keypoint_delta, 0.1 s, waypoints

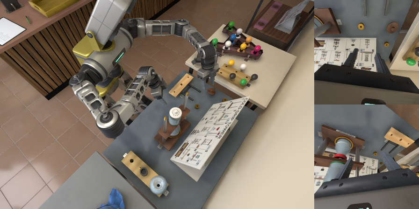R 24 797 504, 40 91 -1, 4 -1 100, 84. L 274 802 576, 19 94 -28, 82 0 57, 50. Base. Camera 1729, -2 87 49, 100 2 0

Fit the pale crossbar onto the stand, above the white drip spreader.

R535546545529496526481497522 L537504510502499501502499501 B500500500
